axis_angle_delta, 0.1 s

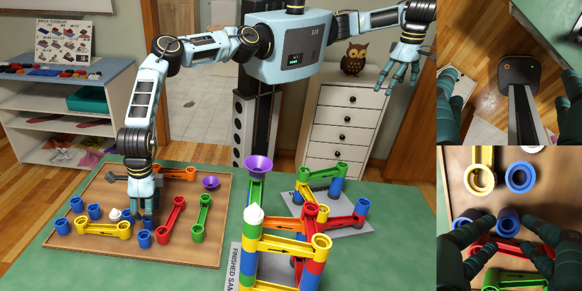R 287 -697 73, -1 0 -100, -83 56 1, 27, tips 18 -22 131, 19 22 131, -19 21 131, -19 -22 131. L 423 101 305, 0 0 -100, 0 -100 0, 112, tips 19 66 131, 19 -66 131, -19 -66 131, -19 66 131. Base. Camera 867 -847 661, -70 45 -55, 54 84 1

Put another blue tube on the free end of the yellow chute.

right position: -0.1 -0.3 -0.2; rotation: -0.33 -0.64 0.69 0.5; gripper: 2.7; thumb: 0.0 0.0 0.0; index: 0.0 -0.1 0.0; middle: 0.0 0.0 0.0; ring: 0.0 0.0 0.0
left rotation: -0.85 -0.44 -0.29 0.1
base: 0.0 0.0 0.0
